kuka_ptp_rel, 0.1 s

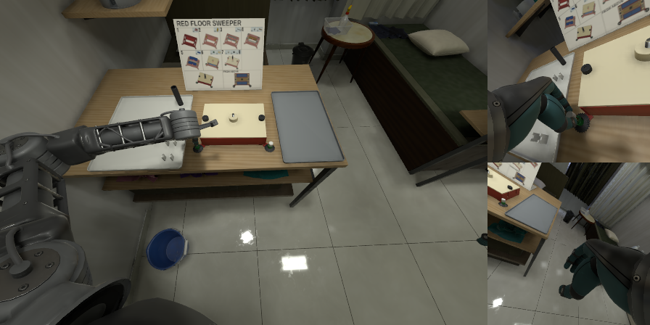R joints 64 97 -49 120 96 -65 8, 451 -408 1076, 0 0 -100, 95 30 0, 36, tips 15 21 124, 24 72 126, 6 72 125, -10 41 66. L joints 54 74 -63 123 43 -99 105, 466 402 902, -1 0 -100, -49 -87 1, 5, tips 16 -31 124, 16 -59 126, 7 -44 64, -10 -42 57. Torso joints 297. Base. Head 29 61. Camera 217 32 1443, 42 23 -88, 49 -87 0

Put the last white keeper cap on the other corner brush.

R: GRIP(36.2)
L: PTP_REL {A1 -0.19, A2 -0.04, A3 -0.11, A4 -0.09, A5 -0.20, A6 0.20, A7 0.11}
L: GRIP(0.0)
